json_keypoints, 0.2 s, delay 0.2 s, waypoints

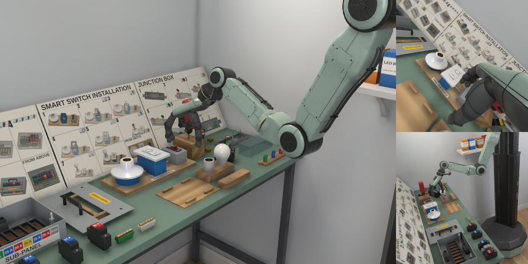R 582 -337 939, 1 -1 -100, 97 -25 1, 87, tips 20 2 150, 31 108 150, 8 108 150, -13 48 80. Base. Camera 292 1089 1518, 16 -92 -35, -98 -17 2
{"arm": {"points": [580.1, -336.7, 1059.2, 529.8, -323.9, 938.5, 633.5, -351.0, 940.0], "thumb": [19.8, 2.0, 149.5], "index": [30.9, 108.2, 150.0], "middle": [8.0, 108.4, 149.8], "ring": [-13.4, 48.5, 79.8]}, "base": [0.0, 0.0, 0.000]}

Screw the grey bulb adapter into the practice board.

{"arm": {"points": [498.3, -343.9, 1034.5, 456.9, -339.4, 914.4, 540.1, -349.1, 914.6], "thumb": [19.9, 14.3, 148.8], "index": [30.8, 96.8, 150.1], "middle": [8.0, 97.5, 149.7], "ring": [-13.4, 48.3, 79.4]}, "base": [-0.1, 0.0, 0.001]}
